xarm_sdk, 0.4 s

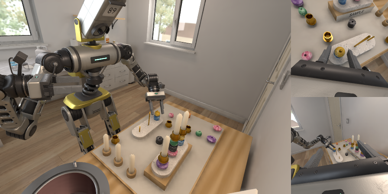R 327 -250 1162, 43 90 -7, 90 -42 13, 110. L 410 151 896, 56 -39 -73, -58 -82 0, 51. Base. Camera 782 -468 1372, -53 70 -47, 77 63 7
right.set_servo_cartesian([326.6, -250.2, 1161.7, 117.9, -81.5, 127.0])
right.set_gripper_position(850)
left.set_servo_cartesian([410.2, 151.1, 895.5, -179.8, -43.1, -35.3])
left.set_gripper_position(394)
base.move(0.0, 0.0, 0.0)

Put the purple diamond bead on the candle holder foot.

right.set_servo_cartesian([326.7, -250.1, 1161.4, 118.0, -81.4, 126.8])
left.set_servo_cartesian([410.8, 150.4, 901.0, -179.9, -43.0, -35.2])
left.set_gripper_position(393)
